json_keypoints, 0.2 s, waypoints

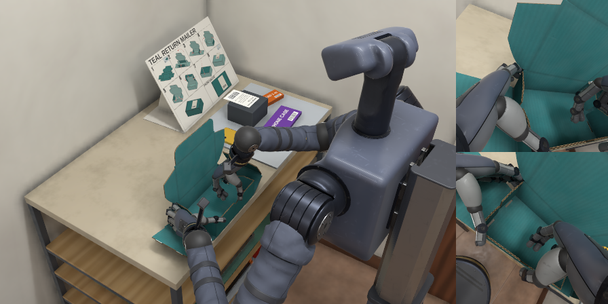R 421 -2 901, -31 -5 -95, 93 17 -31, 39, tips 15 19 124, 23 74 126, 6 74 125, -10 40 66, -21 39 59. L 468 90 873, 13 -85 -50, -98 -19 7, 96, tips 20 36 107, 23 -127 110, 4 -128 110, -12 -128 106, -30 -123 86. Base. Camera -254 873 1980, 48 -61 -64, -78 -62 0
{"right": {"points": [457.8, 4.6, 1015.1, 393.0, -6.7, 910.5, 448.4, 3.6, 891.9], "thumb": [15.2, 19.4, 124.3], "index": [23.5, 73.6, 125.7], "middle": [5.9, 73.9, 124.9], "ring": [-9.7, 40.4, 65.6], "little": [-21.3, 39.1, 59.4]}, "left": {"points": [452.3, 192.3, 933.4, 411.3, 78.6, 877.3, 524.8, 101.0, 868.8], "thumb": [19.5, 36.4, 106.7], "index": [23.1, -127.0, 109.7], "middle": [3.9, -128.2, 110.3], "ring": [-12.1, -128.4, 106.3], "little": [-30.0, -123.3, 85.6]}, "base": [0.0, 0.0, 0.000]}

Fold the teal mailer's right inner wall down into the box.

{"right": {"points": [453.8, -19.5, 1057.1, 401.0, -38.6, 947.6, 449.3, -17.4, 934.2], "thumb": [15.3, 20.3, 124.1], "index": [23.5, 67.1, 124.8], "middle": [5.9, 69.9, 124.8], "ring": [-10.0, 40.5, 65.8], "little": [-20.9, 39.2, 58.9]}, "left": {"points": [451.1, 189.8, 923.7, 411.7, 76.6, 865.4, 525.4, 99.3, 860.0], "thumb": [1.6, 29.0, 109.7], "index": [24.2, -124.9, 110.7], "middle": [4.0, -127.9, 110.5], "ring": [-12.1, -127.9, 106.8], "little": [-30.5, -123.9, 85.3]}}
